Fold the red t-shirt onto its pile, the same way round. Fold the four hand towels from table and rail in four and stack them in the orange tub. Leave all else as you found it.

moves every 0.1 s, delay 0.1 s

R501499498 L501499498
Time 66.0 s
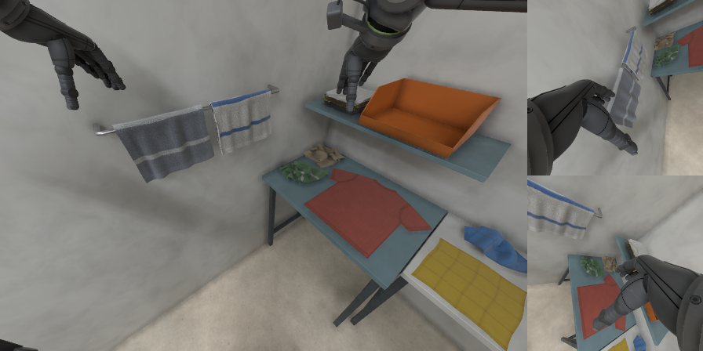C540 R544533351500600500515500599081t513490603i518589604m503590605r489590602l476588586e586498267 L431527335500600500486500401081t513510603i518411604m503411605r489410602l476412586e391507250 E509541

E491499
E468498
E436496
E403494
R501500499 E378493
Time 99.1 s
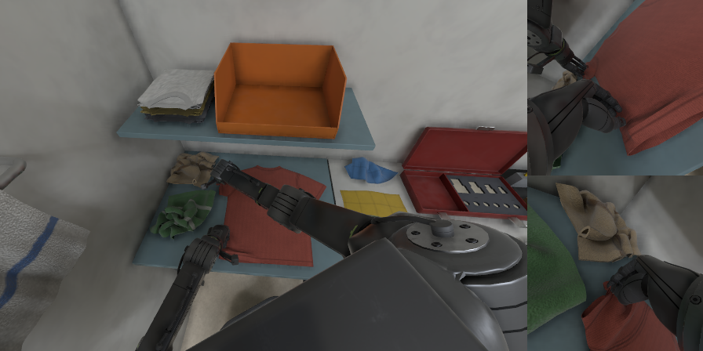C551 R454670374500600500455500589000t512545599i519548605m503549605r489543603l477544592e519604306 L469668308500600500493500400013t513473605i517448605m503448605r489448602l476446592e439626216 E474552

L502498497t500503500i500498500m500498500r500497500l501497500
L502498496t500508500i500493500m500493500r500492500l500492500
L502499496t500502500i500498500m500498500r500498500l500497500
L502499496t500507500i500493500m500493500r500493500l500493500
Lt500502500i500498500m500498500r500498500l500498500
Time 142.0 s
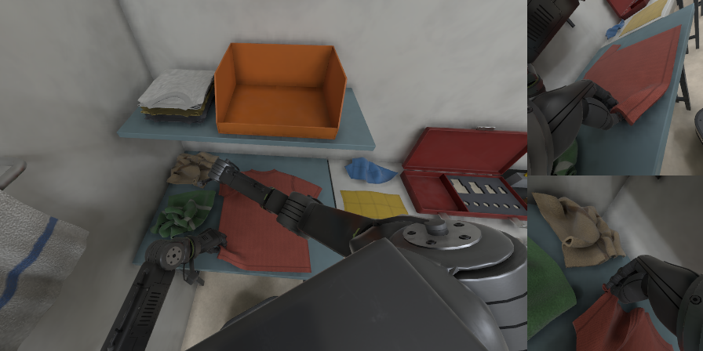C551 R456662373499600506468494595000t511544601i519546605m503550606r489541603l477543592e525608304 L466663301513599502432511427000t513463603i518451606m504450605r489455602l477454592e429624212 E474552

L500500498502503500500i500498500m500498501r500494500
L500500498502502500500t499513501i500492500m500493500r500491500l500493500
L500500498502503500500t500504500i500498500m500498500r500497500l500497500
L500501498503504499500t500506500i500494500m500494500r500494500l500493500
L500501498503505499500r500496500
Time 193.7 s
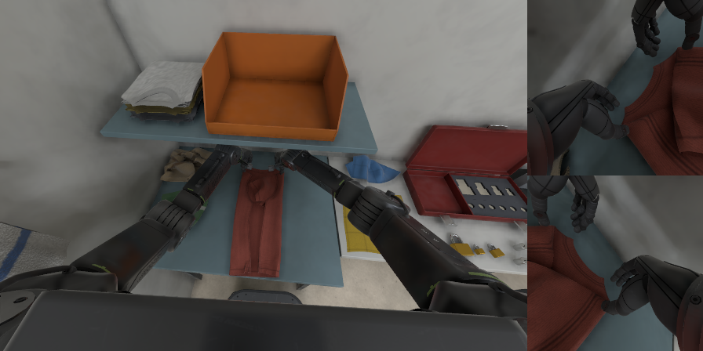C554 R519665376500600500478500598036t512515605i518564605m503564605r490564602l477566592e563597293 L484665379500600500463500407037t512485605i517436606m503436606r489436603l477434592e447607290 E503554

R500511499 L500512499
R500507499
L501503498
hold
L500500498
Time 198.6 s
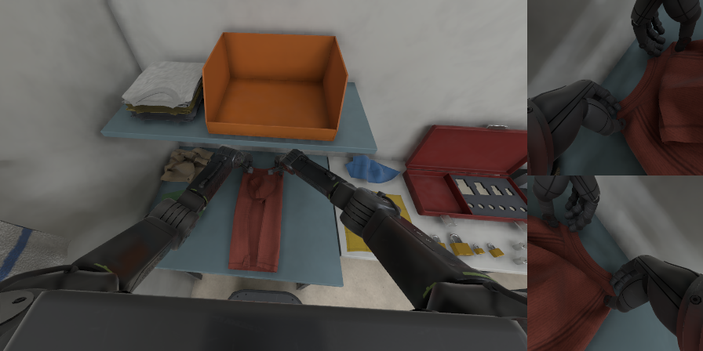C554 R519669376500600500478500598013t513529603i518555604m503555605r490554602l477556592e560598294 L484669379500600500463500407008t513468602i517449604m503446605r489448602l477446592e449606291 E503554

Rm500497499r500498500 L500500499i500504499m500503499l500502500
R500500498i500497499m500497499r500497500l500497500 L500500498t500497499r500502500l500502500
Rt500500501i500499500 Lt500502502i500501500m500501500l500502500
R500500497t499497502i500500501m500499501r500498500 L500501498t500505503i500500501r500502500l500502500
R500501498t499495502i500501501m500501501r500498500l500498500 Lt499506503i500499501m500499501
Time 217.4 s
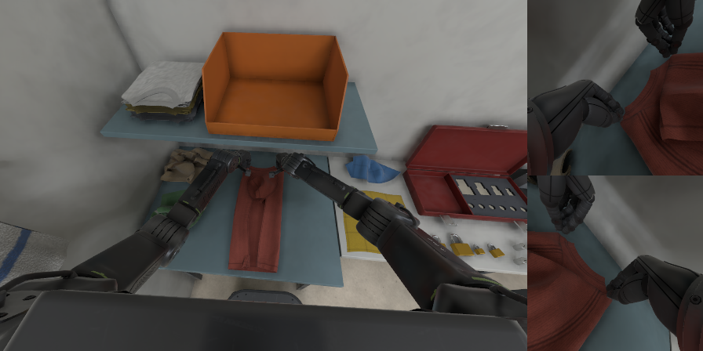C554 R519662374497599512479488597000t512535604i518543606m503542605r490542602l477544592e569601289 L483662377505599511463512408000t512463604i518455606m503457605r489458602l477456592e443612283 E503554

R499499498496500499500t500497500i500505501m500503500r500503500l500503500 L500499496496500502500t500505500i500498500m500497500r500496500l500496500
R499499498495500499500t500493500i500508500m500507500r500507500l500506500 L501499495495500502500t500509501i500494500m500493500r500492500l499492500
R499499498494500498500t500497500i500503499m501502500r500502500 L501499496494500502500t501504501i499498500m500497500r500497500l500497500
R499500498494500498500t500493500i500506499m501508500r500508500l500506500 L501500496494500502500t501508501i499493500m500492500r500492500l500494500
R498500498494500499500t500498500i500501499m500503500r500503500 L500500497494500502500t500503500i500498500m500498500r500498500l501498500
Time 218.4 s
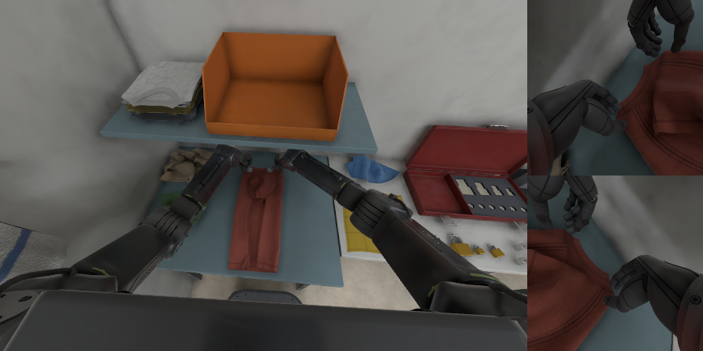C554 R518663373500600497479503598026t513520604i517559605m503559605r489559602l477561592e565598292 L484663375499600497463497407026t513480605i518441605m503441605r489441602l477439592e445609287 E503554

R500511499498500499500r500508500 L500511499498500501500i500492500m500492500r500492500
R500513499 L500513498
R500512498i500501500 L501512499
R500508498l500501500
L500504499
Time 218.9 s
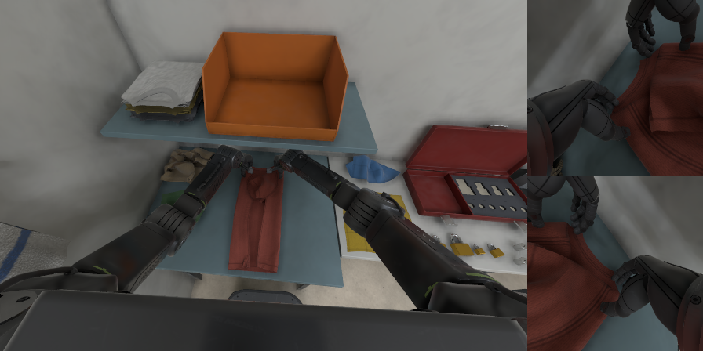C554 R518668373501600495479505598042t513512604i517567605m503567605r489567602l477568592e561598293 L484668375498600495463495407042t512488605i518434605m503433605r490433602l477432592e447608288 E503554

hold
R500500499
hold
hold
hold
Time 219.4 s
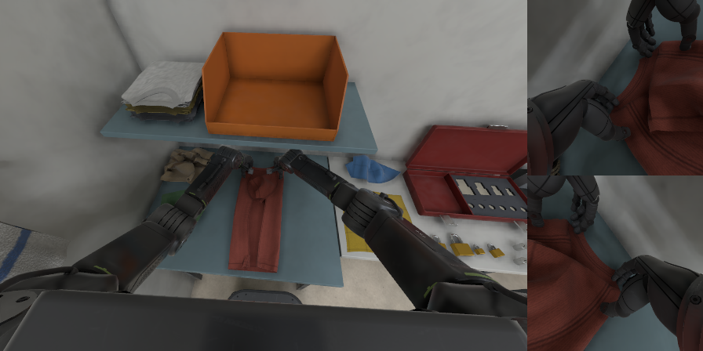C554 R518668373501600495479505598043t513512604i517567605m503567605r489567602l477569592e561598293 L484668375498600495463495407042t513488605i518434605m503433605r490433602l477432592e447608288 E503554

hold
hold
L499498498
hold
hold
L500499499
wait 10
R500501498 L500501499
L500502499
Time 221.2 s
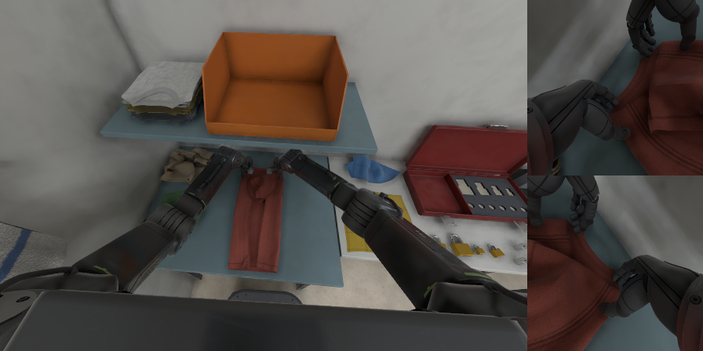C554 R518668374501600495479505598043t513512604i517567605m503567605r489567602l477569592e561598293 L483668375498600495463495407042t513488605i518434605m503433605r490433602l477432592e447608288 E503554

R500501498 L500503499
R500501499 L500504498
R500501499 L500504498
R500501499 L500504498
R500501499 Li500499500
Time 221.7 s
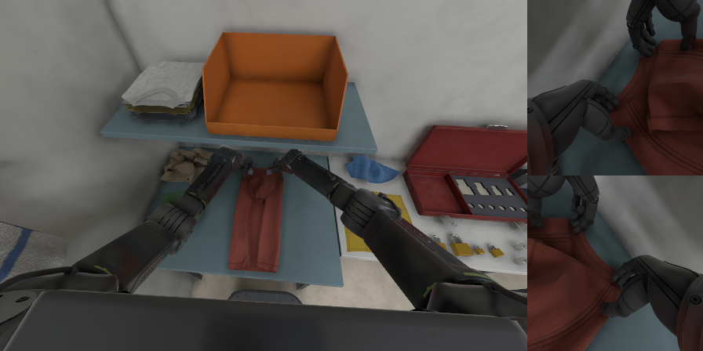C554 R518669374501600495479505598043t513512604i517567605m503567605r489567602l477569592e560598293 L484669375499600496463496407042t513488605i518434605m503433605r490433602l477432592e447608289 E503554

R500502499t500503500i500499500r500496500l500496500 Lt500496499i500501500r500504500l500503499
Rt500510499i500495499m500498499r500495500l500494500 L500502498t500489499i500505500m500502500r500506500l500506500
Rt501517497i500491499m500496499 Lt501483497i500508499m500504499
R501502499t501518497i500490499m500495500r500497500 L499503498t501482496i500510499m500505499l500503500
R501502498t501511498m500495500r500497500l500497500 Lt501488497m500505499r500504500l500503500
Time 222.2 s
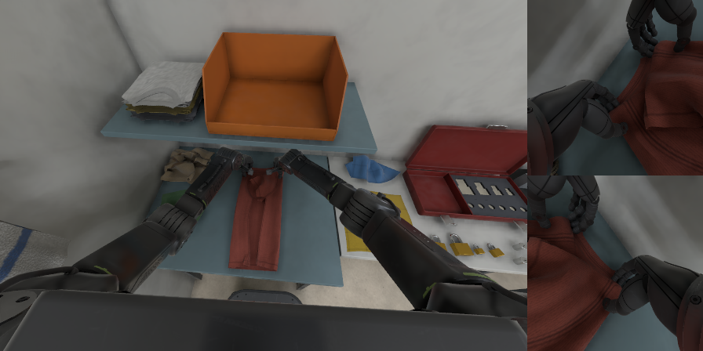C554 R518669374501600495479505598024t513525602i517560604m503564604r489562602l477563592e559598293 L484669375499600496463496407024t513475603i517440604m503437604r490439602l477437592e447608288 E503554

R501502498t500502500i500497500r500495500l500496500 Lt500497500i500504500m500503500r500504500l500504500
Rt500497501m500497500r500494500l500495500 Lt499503501r500505500l500504500
Rt500496502l500495500 Lt499504502i500500501m500501501l500504500
R501502498t500496502 Lt499504502r500503500
Rt499496502i500500501r500498500 Lt499504501l500502500
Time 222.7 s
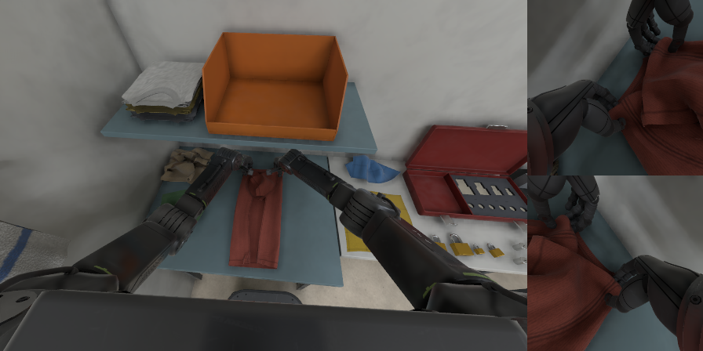C554 R518670374501600495479505598020t513526603i517558604m504559604r489555602l476557592e559598293 L484669376499600496463496407021t513474603i517442605m503440605r490444602l477443592e447608289 E503554

Rt499496501r500499500 Lt500503501
R501503498t499494501i500502501m500501501r500503500l500503500 Lt500505501i500498500m500499500r500497500l500498500
Rt500491501i500505501m500503501r500507500l500507500 L500503499t500507501i500496500m500498500r500494500l500494500
R501503498t500491501m500504501r500508500l500508500 Lt500508501r500493500l500493500
R501502498t500492500i500506500 Lt500508501i500496501r500495500
Rt500493500i501507500m500503500 Lt500507501i500495501m500498501
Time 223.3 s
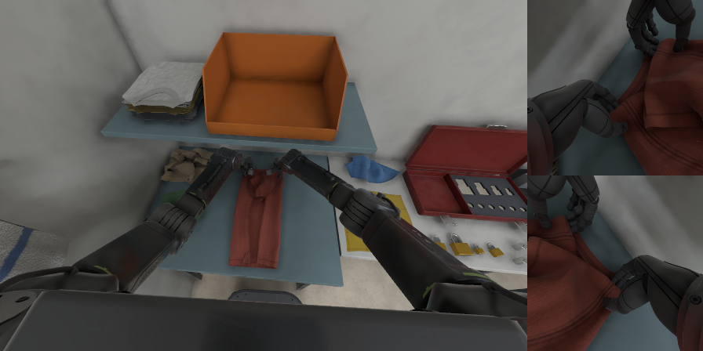C554 R518669374501600495479505598029t513518604i517559605m504562605r489562603l476564592e559598293 L484669376499600496463496407029t513481604i517441605m503439605r490438602l476437592e448608289 E503554

Rt500494500i501507500m500503500 Lt500506500
Li500495501
R501503499t500503500i500501500m500500501r500496500l501496500 Lt500501500i501497501m500501500r500502500l500501500
Rt501511499i500496500m500497500r500494500l501495500 Lt500495500i500500501r500505500l500504500
Rt501518496i499492499m500495499 Lt501487498i500504499m500503499r500506500l500506500
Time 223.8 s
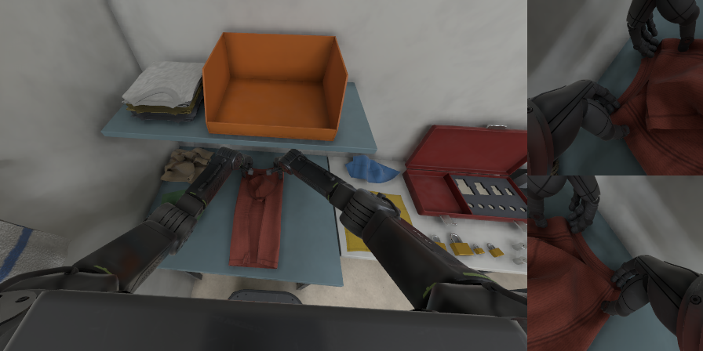C554 R518669374501600495479505598033t513517604i518562605m504562605r489560603l477562592e559598293 L484669376499600496463496407033t513484604i518440605m503439605r489439602l476437592e448608289 E503554

Rt501518496i499491499 Lt501481496i500508498m500504499
R501502499t501514496i500492499m500495499r500498500l500497500 Lt501482495i500509498m500505499r500503500l500504500
Ri500494499m500496500r500497500l500497500 Lm500504499r500503500
R501502498t500506499i500495499m500496500r500496500l500496500 Lt500492498i500506499m500504499r500503500l501503500
Rm500497500l500497500 Lm500504500r500503500l501503500
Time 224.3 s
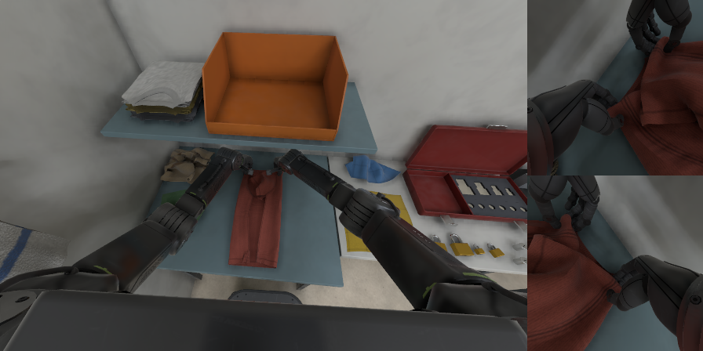C554 R518670374501600495479505598008t514534600i517553603m504556604r489555603l477557592e559598293 L484670376499600496463496407008t514466601i518448604m503444604r490445602l476444592e448608289 E503554

Rt500505499i500495500m500497500r500497500l500497500 Lt500495499i500505499r500503500l500503500
Rt500505499m500497500r500497500l500497500 L499503498t500494498i500505499m500503500r500503500l500503500
R501502498m500497500l500497500 Lm500503499r500503500l500503500
Rt500502500r500497499l500497500 Lt500497500i500504500m500502500
Rt500505499i500495499m500497500r500497499l500497500 Lt500494499i499506499m500503500r500502500
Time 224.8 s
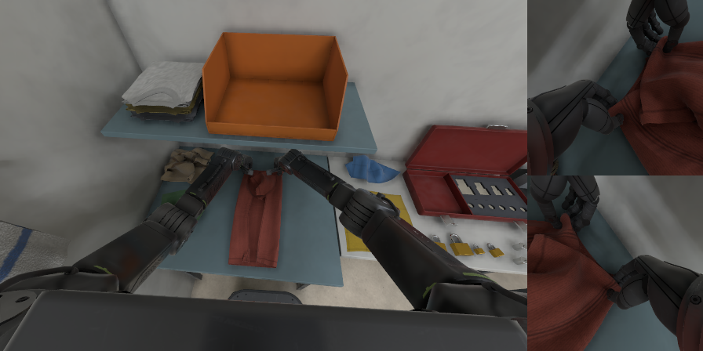C554 R518670374501600495479505598004t514535601i518551604m504552604r489552603l477553592e559598293 L484670376499600496463496407005t514465601i518449604m503447604r489449602l477448592e448608289 E503554

Rt500504499i500496499 Lt500493498l500501500
Rt500507497i500494498m500497499r500498500 Lt500491497i499508498m500504499r500503500l500502500
Rt500508497i500493498m500497499r500497500l500498500 Lm500505499
Ll500502500
Rt500508497 Li500508498r500502500
Ri499493498 Lt501490496i500509497l500502500
Rt500509497m500497499 L499503498m501504498r500502500
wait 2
Ri500492498m500497499r500498500l500499500 Lm500504499
Rt501509496
L499504498
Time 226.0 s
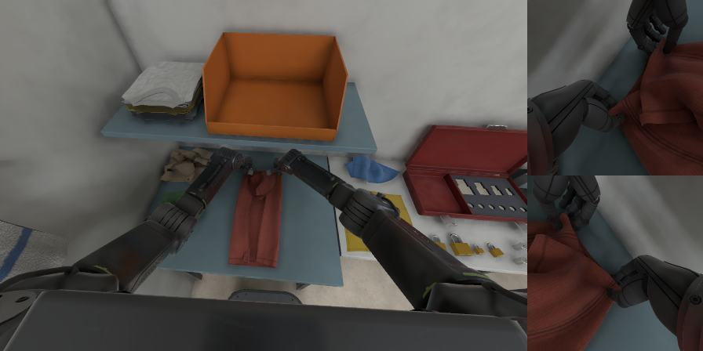C554 R518670374501600495479505598001t514536602i518550605m503549604r489547603l477548592e559598293 L484669376499600496463496407003t514465602i517450605m504450605r489454602l477452592e448608289 E503554

R501502498t501510496m500496499 Lt500489496r500501499
Li500509497
Ri499492497l500499500
Ri499491497 Lm500504498r500501500l500501500
Rr500498500 Li499510497
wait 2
R501495498503500500500 L499496496502500500500
R501486496506500501500 L498488495505500499500r500501500
R501474492511500502500 L497475493510500497500
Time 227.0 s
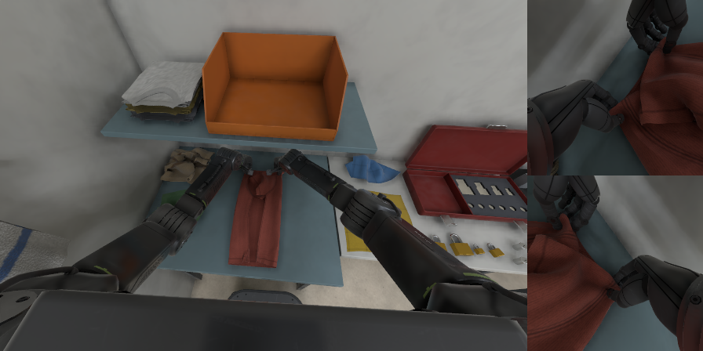C554 R518668373501600497479503598001t514536602i517550605m503549604r489546603l477547592e562599292 L484668375499600498463497407003t514465603i517450605m503450605r489454603l477453592e446609287 E503554

R500462488515500503500 L498464489513500495500m500504499e473515476
R500456483517500504500 L498457484516500494500e470515472
R500454480518500504500t501510496 L498456480517501493500t501488495e472514470
R500455477518500504500 L498457477517501493500m500504498r500501499e475514466
R499457473518500504500 L498458474516501493500l500501500
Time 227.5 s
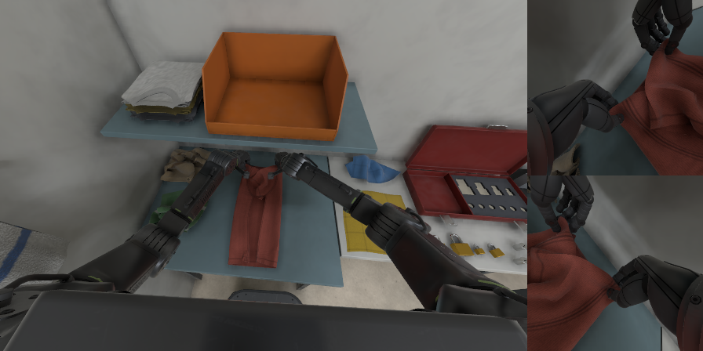C554 R518654369497599517479483596000t514536602i517550605m503549604r489545603l477547592e574602286 L483655371506599516463517409003t514465602i517450605m503451605r489454603l477453592e438615278 E503554

R499460470518500505500 L497461470516500493500
R499463466518500505500 L497464466517500493500
R498467463518500504500 L497468463517500493500i500511496
R498472463517500504500 L496473463516500493500
R498481472512500503500 L497481472511500495500
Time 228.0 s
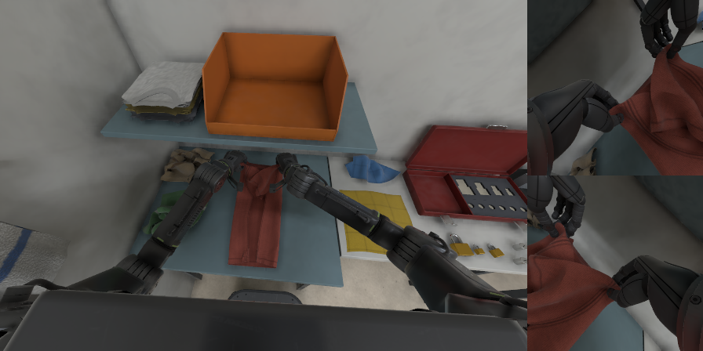C554 R517639356491590542481457588000t514537602i517550605m503549604r489545603l477547592e586609272 L482639359516591539466542416002t514465602i518449606m503451605r489455602l477454592e429621259 E503554

R499489484m501497499
L499496494503500499500
R500499498501500500500
Rl500499500
Rt500510496 L500499498
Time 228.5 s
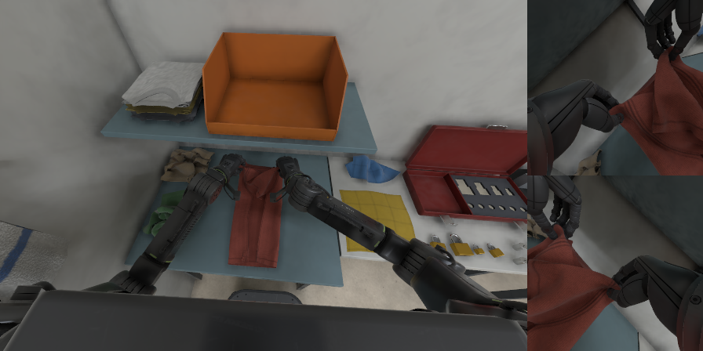C554 R516636353490588547482452586000t514537602i517550605m504549604r489545603l477547592e587610268 L481637355518588544467548419002t514465602i518449606m503451605r489455602l477454592e427622254 E503554

hold
hold
R499492484506500501500e505503490 L499492484505500498500
R497485470511500502500i500490497m500496499e508508478 L498485470511500495500
R496482457516500503500e509512466 L496482457515500494500
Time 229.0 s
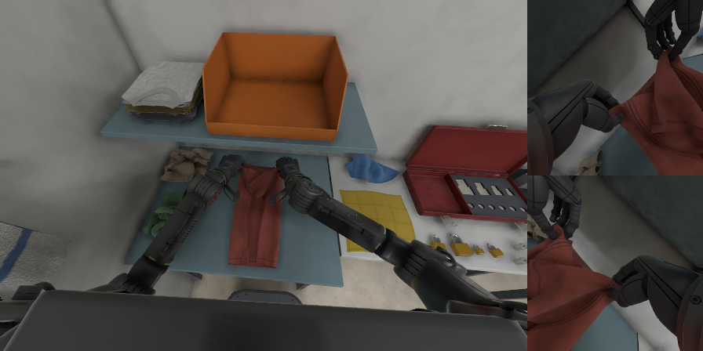C554 R516634349489585551482448583000t514537602i518550605m504549605r489545603l477546592e589611265 L481635351519586548468552421002t514465602i518449606m503451605r489455602l477454592e427623249 E503554

R496484451517500503500e508513460 L496484452516500493500
R496490450516500503500t500511495m500496498r500498499e506512458 L496491451515500494500
R496497451513500503500i499490496l500499500e505511458 L496497452513500495500
R496503452511500503500e504509458 L495503452511500496500
R496508451509500502500e503507459 L495508451509500497500
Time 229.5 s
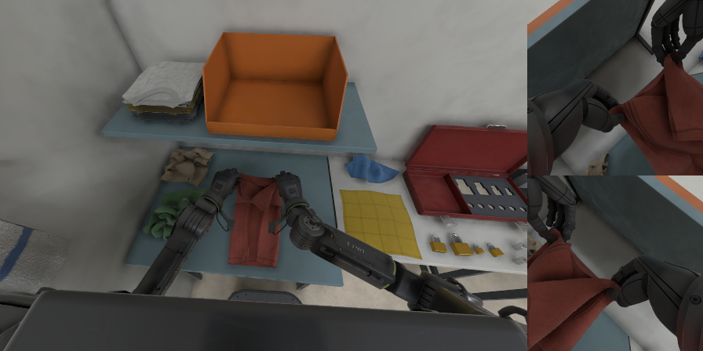C554 R514630331486573567484432571000t514537602i518550605m503548605r489544602l477545592e591616250 L480631334526573563473568432002t514465602i518449606m503451605r489455602l477454592e427622225 E503554

R496511451509500502500e502505461 L495511451508500497500
R496514452508500502500e502503463 L496514452507500497500
R496517454507500502500e501502467 L496516455506500497500
R496518459505500501500 L497518460505500498500
R497513471 L498514472
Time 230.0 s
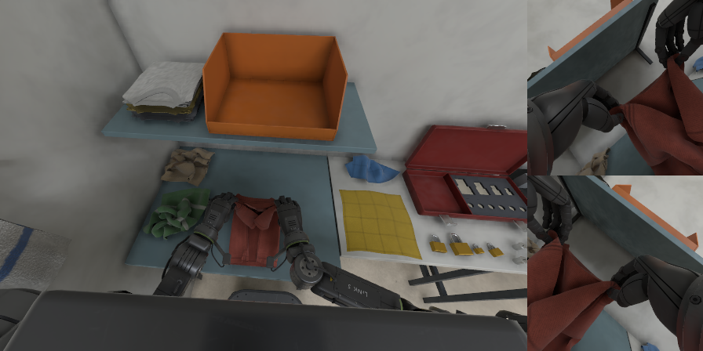C554 R513636313484565574486424564000t514537602i518550605m503548605r489544602l477545592e592617236 L478636316528565570476576439002t514465602i518449606m503451605r489455602l477454592e430616205 E503554

R499507484502500500500 L499508484
hold
hold
hold
hold
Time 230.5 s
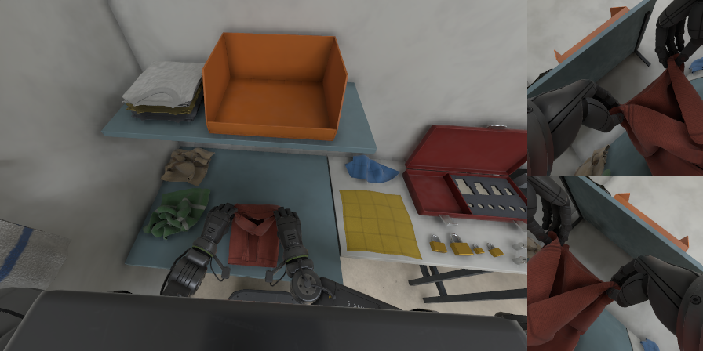C554 R512638309484564575486423562000t514537602i518550605m503548605r489544602l477545592e592617233 L478638312528564571476577440002t514464602i518449606m503451605r489455602l477454592e431614201 E503554

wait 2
R500500500 L500500500
L500500501
R499501501
hold
R500500500
hold
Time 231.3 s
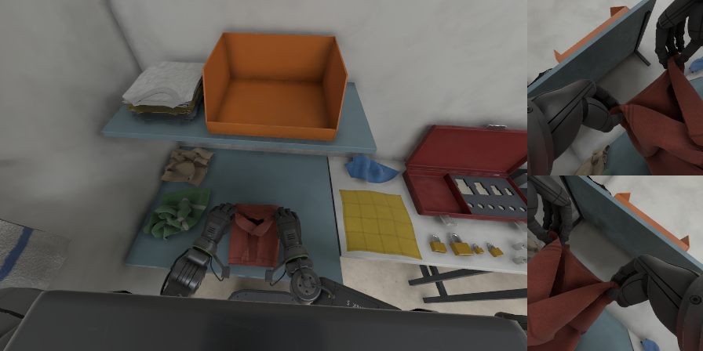C554 R512638310484564575486423563000t514537602i518550605m503548605r489544602l477545592e592617233 L478638312528564571476576440002t514464602i518449606m503451605r489455602l477454592e431614201 E503554

hold
R499510488 L498510489
R498520478499500501500 L497521479
R497530471 L497531472
R498535470 L497536471
R498539474498500500500 L498539474498500500500
R498540479495500499500 L498540478496500501500
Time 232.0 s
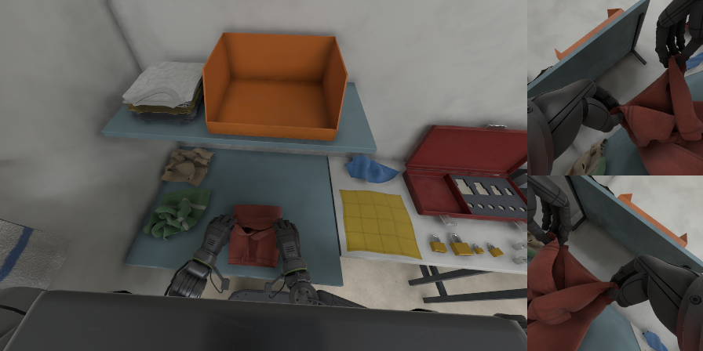C554 R512646302484564575487424563000t514537602i518550605m503548605r489544602l477545592e591618229 L477646306528564571476577440002t514464602i518449606m503451605r489455602l477454592e433612196 E503554

R498536485494500498500 L499536484495500502500
R499529490494500498500 L499529489495500502500
R499519494 L500518494
L500509497
hold
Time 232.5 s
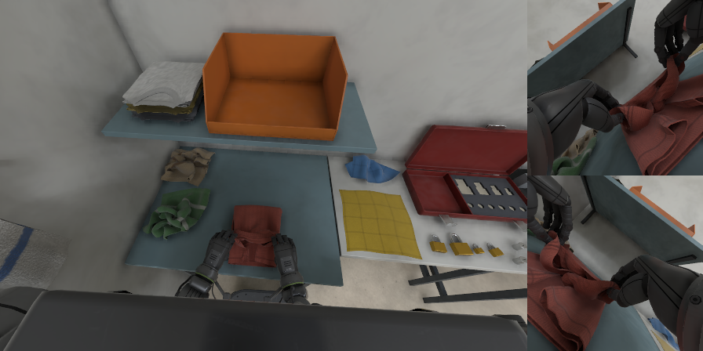C554 R511660296485569571486428568000t514537602i518550605m503548605r489544602l477545592e588619227 L477660299527568568475573436002t514465602i518449606m503451605r489455602l477454592e435611195 E503554

hold
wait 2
R500503498499500500500 L499503498498500501500
R500506495498500500500 L499506495497500501500
R500507494497500500500 L499507493496500502500
R499507493495500499500t501510496 L499506492495500502500
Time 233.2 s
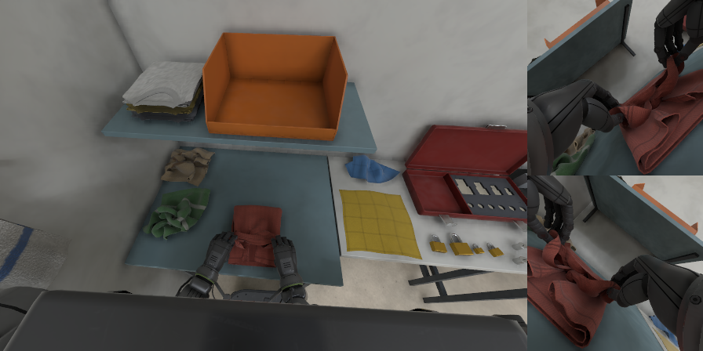C554 R511661295485570570485429569000t514537602i518550605m503548605r489544602l477545592e588619226 L477661298527570566474571435002t514465602i518449606m503451605r489455602l477454592e435611195 E503554

R499504494494499499500t500506498i499492498m500498499r501501500l500502500 L499503493494500503500t500493498i500508498m501503499r500499500l500498500
R499502495494499499500t499497501i500498499m500501500r501505500l500505500 L500501495494500503500t499502501i500502499m500499500r500495500l500495500
R500499497494500499500t499488502i500504500m500506500r500510500l500508500 L500500496494500503500t498510502i500497500m500495500r500491500l499491500
R500499498494500499500t499490502i500502499m500503500r500506500 L500499498494500502500t498508501i500498499m500498500r500494500l500495500
R500498499493500499500t499486501i500508500m500508500r500509500l501507500e503499501 L500498498494500502500t499514501i500492500m500493500r500491500l501492500
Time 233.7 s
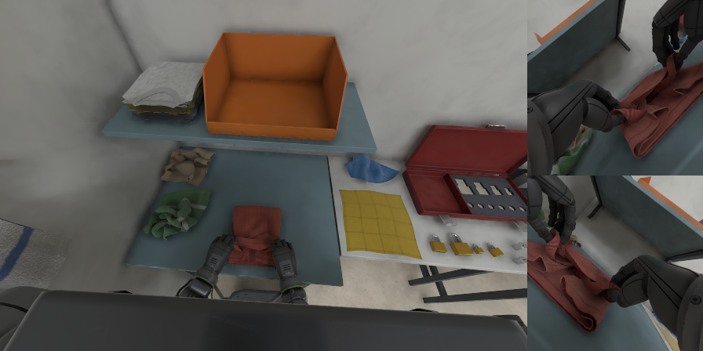C554 R511663293486576564484435574008t513531604i518551605m503551605r489551602l477551592e588618225 L476663295524576560471565429009t513470604i518449605m503448605r489449602l476448592e434609193 E503554

R500498499493500498500t499495500i500502500m500502500r500503500l500504500 L500498499493500502500t500505500i500498500m500498500r500498500l501497500
R500497500491500498500t500494500i500506500m500506500r500506500l500507500 L500497500491500503500t500506500i500494500m500494500r501494500l500493500
R499496501489500497500r500504500 L501495501489500504500
R498492502486500497500 L501492502487500505500
R498488503484500497500 L501488503485500506500
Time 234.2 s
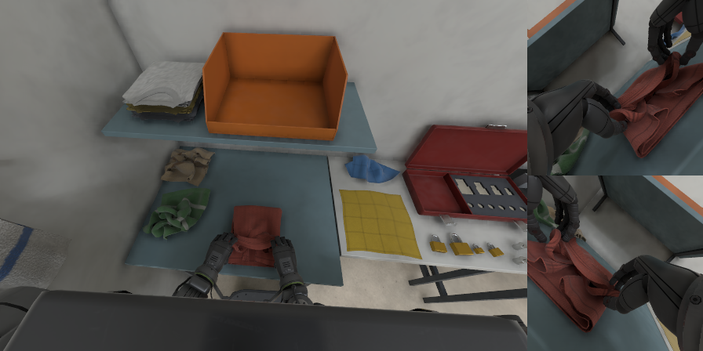C554 R511662292488583554483445581024t513521604i518558605m503558605r489558602l477560592e589618225 L476662295521584551469555422025t513479604i518442605m503442605r490442602l477440592e431609193 E503554

R498484504483500496500 L502484504484500507500
R497481504483500496500l500501500 L502481504484500507500
R497482503486499497500 L502482503487500506500
R498485502489499498500 L502485502489500504500
R499490501493499499500 L501490501493500503500
